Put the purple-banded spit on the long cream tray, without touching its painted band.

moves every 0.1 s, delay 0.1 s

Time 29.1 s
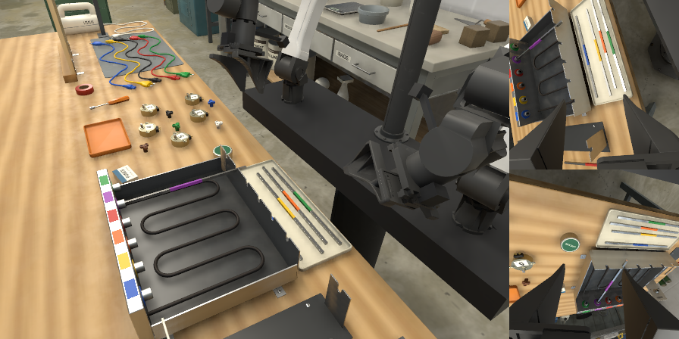C538 R500598453489587453556466425075 L543597366450580534586543526075

hold
R498499496
R494499488500501501500
R490498475500502502500
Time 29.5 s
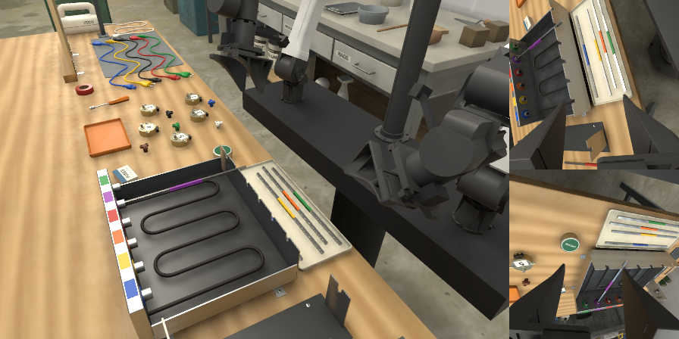C538 R500598453489588453556466424075 L543597366450580534586543526075

R487498461500503503500
R486498451500504503500
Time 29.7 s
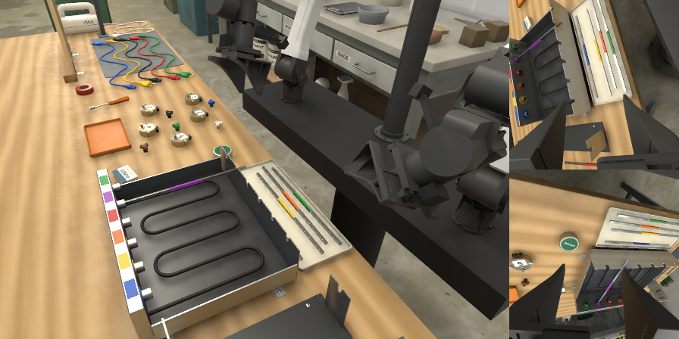C538 R498598448488588454555467423075 L543597366450580534586543526075

R485498446500505503500
R484500444500505503500
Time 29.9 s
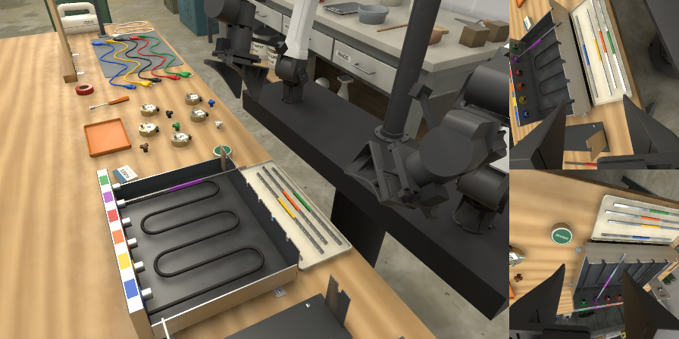C538 R496598439486588455554468422075 L543597366450580534586543526075

R483502443500505503500
R483507443500506503500
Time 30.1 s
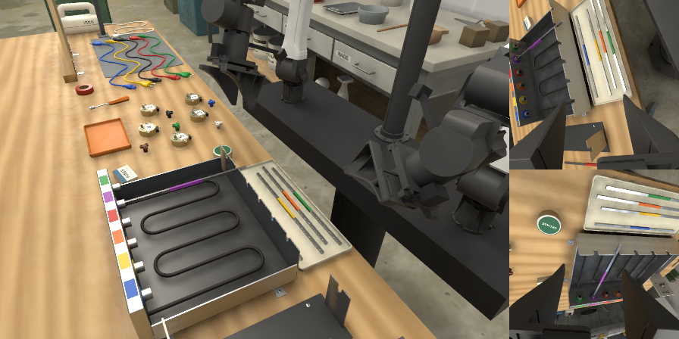C538 R493598429483588456552470420075 L543597366450580534586543526075

R483512444500507503500
R484517450500508504500
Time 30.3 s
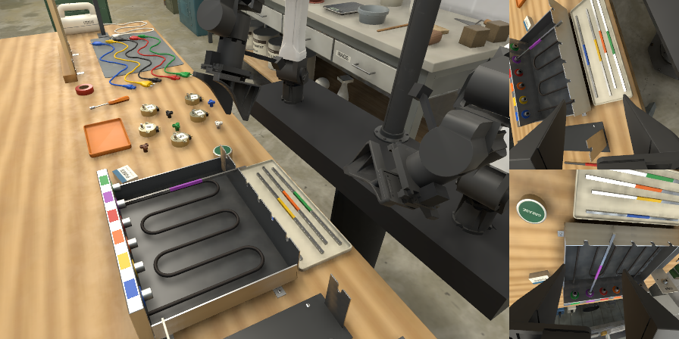C538 R490600419480588457549471418075 L543597366450580534586543526075

R485521458500508504500
R489523472501507503500
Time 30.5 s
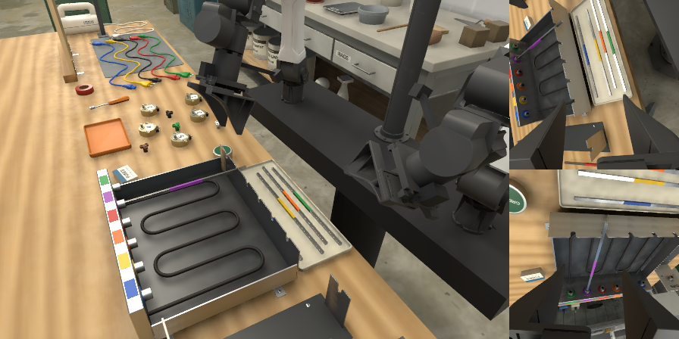C538 R487603411475587458546472415075 L543597366450580534586543526075

R494523485502505502500
R498518494502504501500
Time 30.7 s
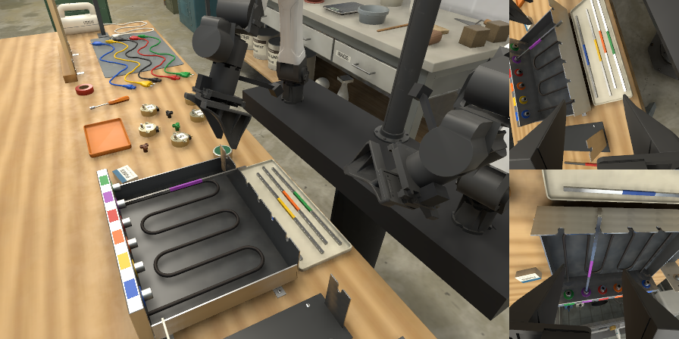C538 R485608407473588460542474413075 L543597366450580534586543526075

hold
hold
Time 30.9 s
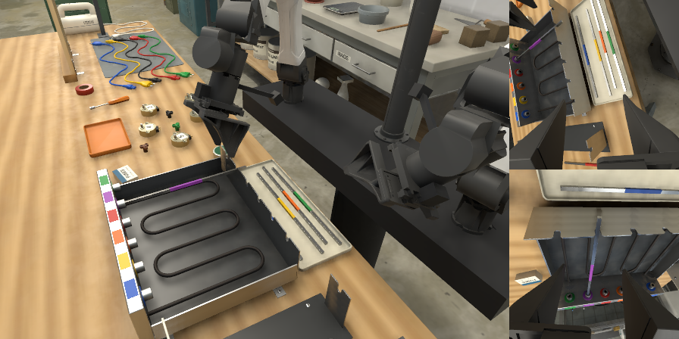C538 R484610406471587461541475412075 L543597366450580534586543526075

R501507500
R501507500501500500484
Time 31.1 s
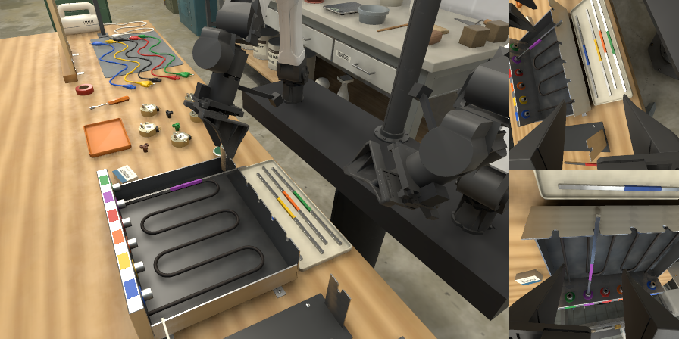C538 R484610406471587461541475412075 L543597366450580534586543526075

R499510499501500499500
R495515497501500499473
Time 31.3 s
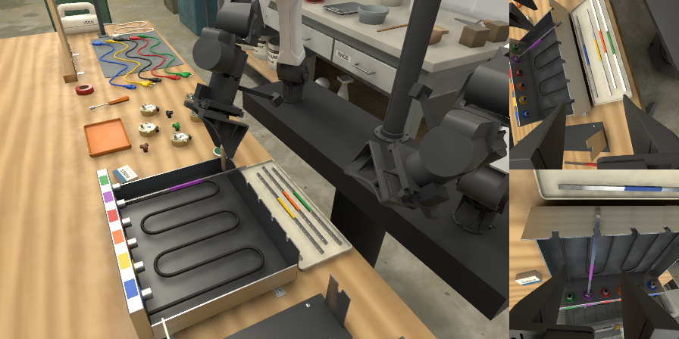C538 R484610406471587461541474412059 L543597366450580534586543526075

R492522493
R487526488499500499484
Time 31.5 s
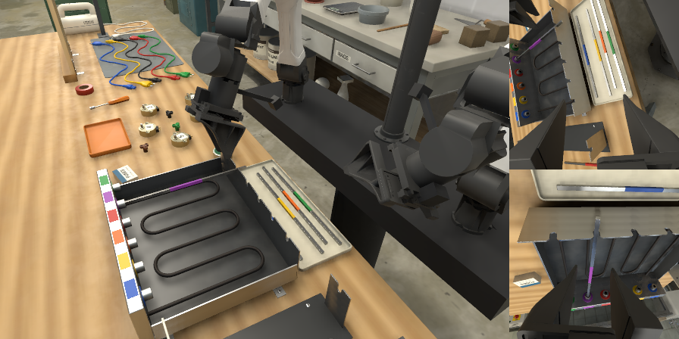C538 R483613405471588461541475412044 L543597366450580534586543526075

R484526486
R485522486499500500500
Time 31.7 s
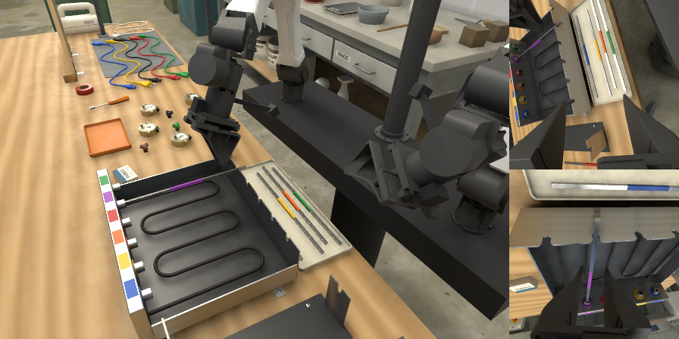C538 R480618402472588461540474412028 L543597366450580534586543526075

R488515488499500501500
R491509490
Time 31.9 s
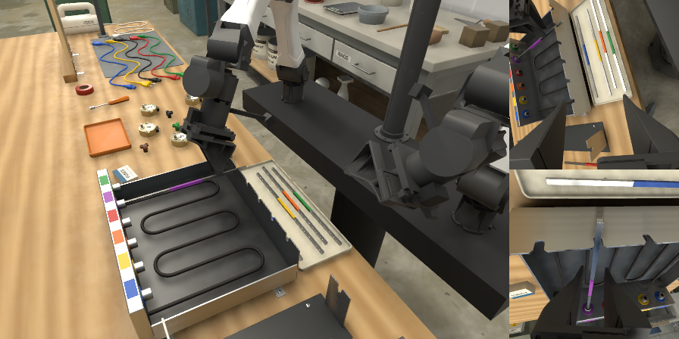C538 R479622401472588461540474412028 L543597366450580534586543526075

R493505493
hold
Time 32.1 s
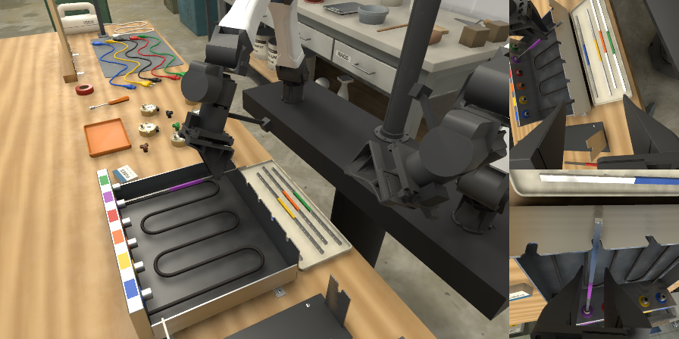C538 R478623400471588461540474412028 L543597366450580534586543526075

hold
R495501496499499501472
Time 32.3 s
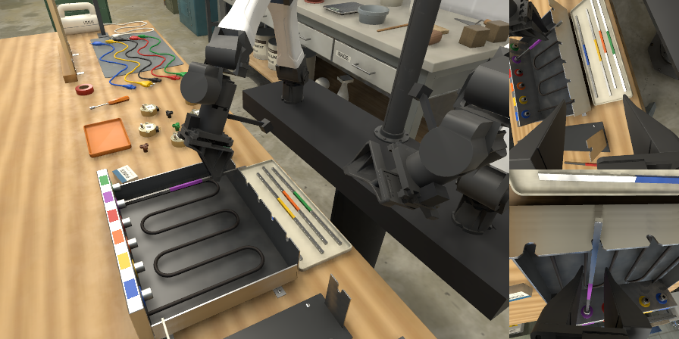C538 R478623400471587461540474412028 L543597366450580534586543526075

hold
hold
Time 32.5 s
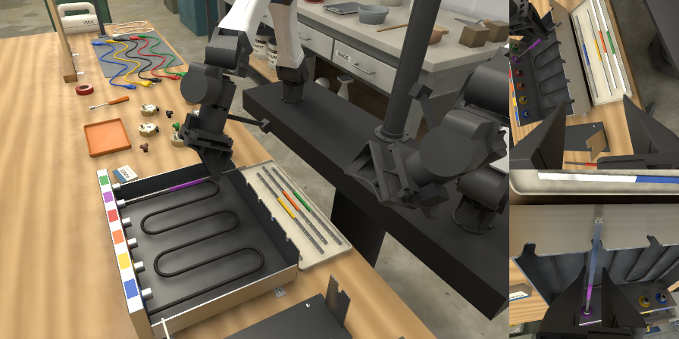C538 R478623401471588461540475412005 L543597366450580534586543526075

hold
hold
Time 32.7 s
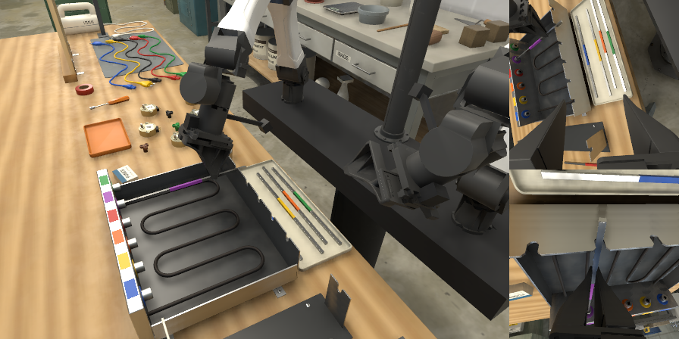C538 R478623400471588461540474412005 L543597366450580534586543526075

hold
R503498498498500501500
R509496501
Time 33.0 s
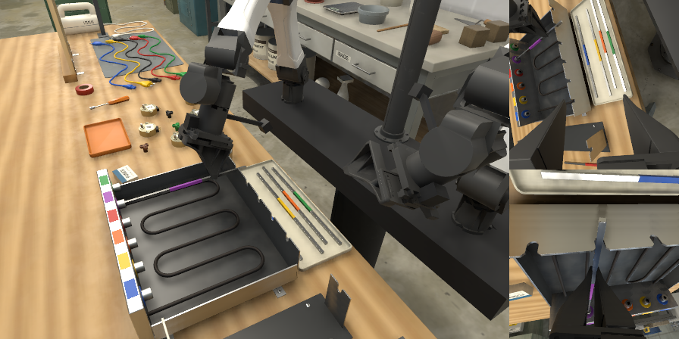C538 R478623400471588461540474412005 L543597366450580534586543526075

R514494505498501501500
R519492507
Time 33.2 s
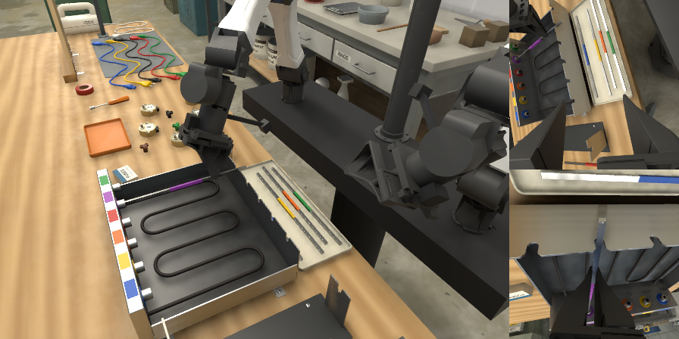C538 R479623401471587460541474412005 L543597366450580534586543526075

R517483505499499502500
R510474502498496503500
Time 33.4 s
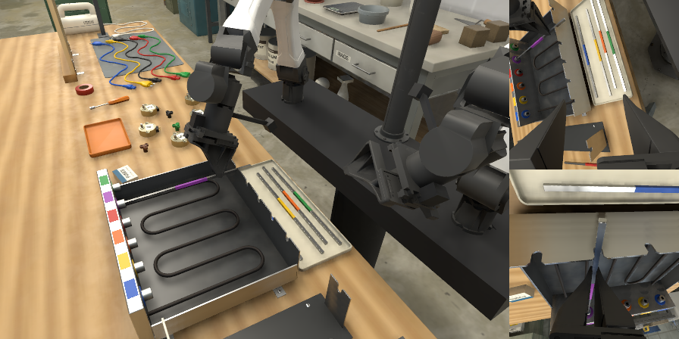C538 R483622402471587461541474412005 L543597366450580534586543526075

R506470499498491504500
R505470497498486505500
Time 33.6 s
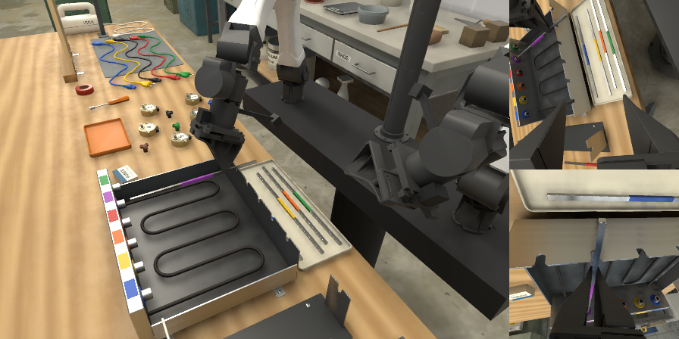C538 R484620403471587461542475413005 L543597366450580534586543526075

R505472494498482506500
R505474493497479507500
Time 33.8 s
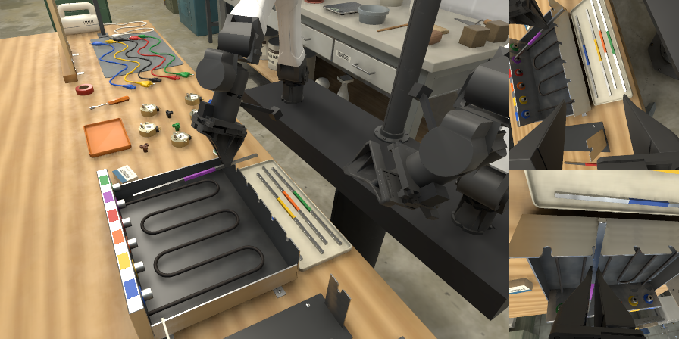C538 R486616404474587459552477418005 L543597366450580534586543526075

R507481494497478508500
R509488496497478508500
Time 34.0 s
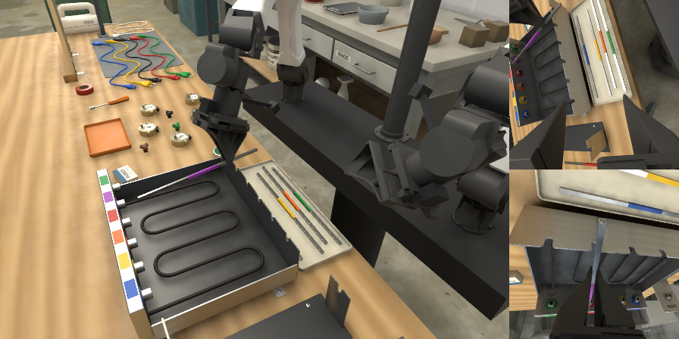C538 R487614404477587456563479425005 L543597366450580534586543526075

R511492497498478508500
R513494498498478508500
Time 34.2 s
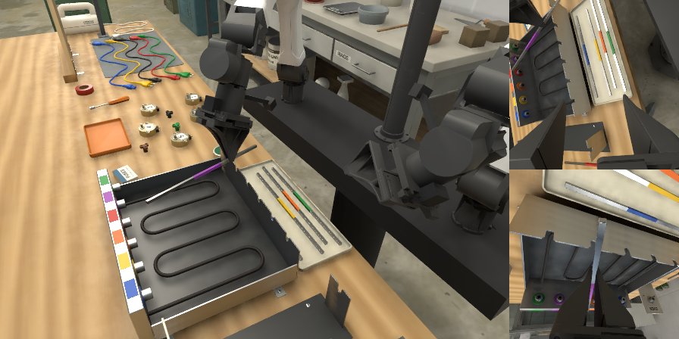C538 R489613403479586453573482434005 L543597366450580534586543526075

R514494497499477508500
R514494497499478507500
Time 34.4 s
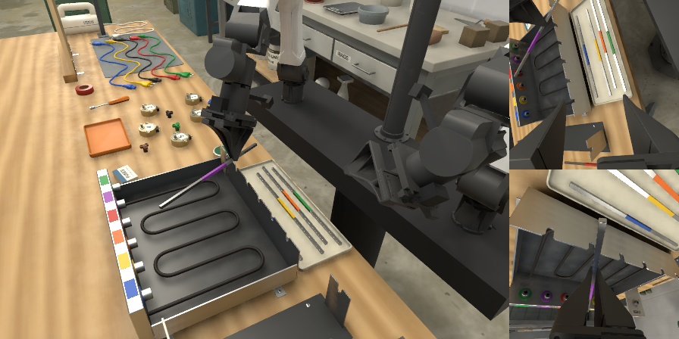C538 R490613404481586452580485442005 L543597366450580534586543526075

R515494498499478507500
R516494501499478507500
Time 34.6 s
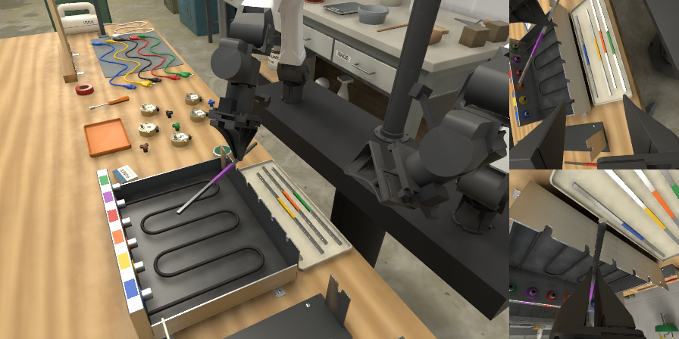C538 R494614404486586450590490457005 L543597366450580534586543526075

R517494501499477506500
R516494501499477506500
